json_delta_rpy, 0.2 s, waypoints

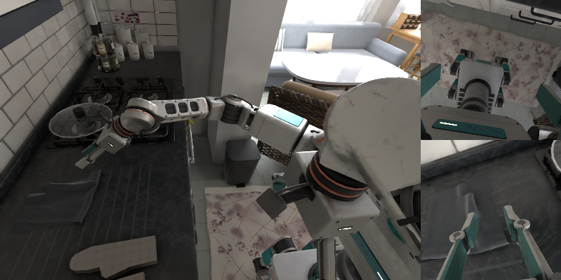R 916 -389 995, 77 1 -63, -4 -100 -6, 43. L 419 -13 1151, 0 0 -100, 0 -100 0, 144. Camera 601 115 1529, -14 -71 -69, -99 14 6

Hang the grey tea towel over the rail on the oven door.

{"right": {"position": {"x": 44.7, "y": 34.1, "z": -11.0}, "rotation": {"roll": -2.5, "pitch": 0.4, "yaw": 1.5}}, "left": {"position": {"x": 0.2, "y": 0.1, "z": -0.1}, "rotation": {"roll": 0.0, "pitch": 0.1, "yaw": 0.0}}}
